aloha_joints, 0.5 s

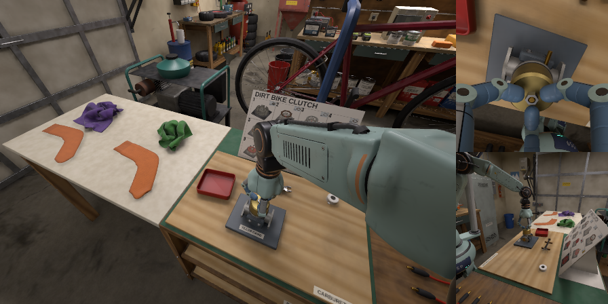R joints -48 20 94 -9 59 141, 334 371 124, 1 1 -100, 2 -100 -1, 21, tips 0 -18 132, 16 9 132, -16 9 133. Torso joints 205. Base. Camera 41 261 615, 57 45 -69, 62 -78 0
[-0.836, 0.354, 1.634, -0.155, 1.025, 2.459, 0.15, 0.000, -0.018, 0.132, 0.016, 0.009, 0.132, -0.016, 0.009, 0.133, 0.205, 0.000, 0.000, 0.000]

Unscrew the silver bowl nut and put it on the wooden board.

[-0.836, 0.354, 1.634, -0.155, 1.025, 2.466, 0.06, 0.000, -0.012, 0.132, 0.011, 0.006, 0.132, -0.010, 0.006, 0.133, 0.205, 0.000, 0.000, 0.000]
